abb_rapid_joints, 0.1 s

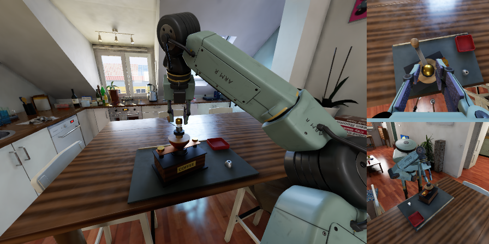R joints 43 124 -45 92 -72 107 49, 652 131 227, 47 14 -87, 29 -96 1, 35. Torso joints 599. Base. Head 13 19. Camera 247 21 352, 92 21 -32, 22 -97 0
MoveAbsJ [42.6,123.8,-45.4,92.0,-72.4,107.5,48.8], vmax, fine, tool0;
g_MoveTo 35.5;
Set_torso [599.1];
Set_base [0.0,0.0,0.0];
Set_head [12.9,18.9];

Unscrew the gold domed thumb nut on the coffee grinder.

MoveAbsJ [40.6,121.3,-43.8,91.8,-73.9,109.5,46.8], vmax, fine, tool0;
g_MoveTo 19.6;
